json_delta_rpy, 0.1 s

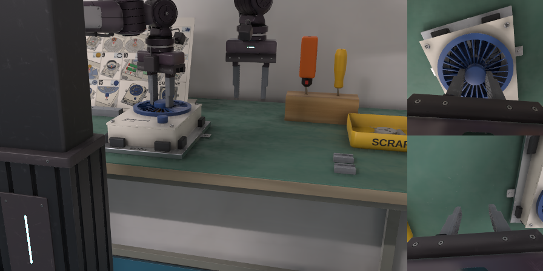R 324 -258 117, 0 0 -100, -7 100 0, 50. L 324 -42 84, 0 0 -100, -33 -94 0, 37. Base. Camera -676 -403 337, 92 24 -31, 25 -97 0

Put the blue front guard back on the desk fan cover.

{"left": {"position": {"x": -0.1, "y": 0.0, "z": -2.0}, "grip": 0.25}}
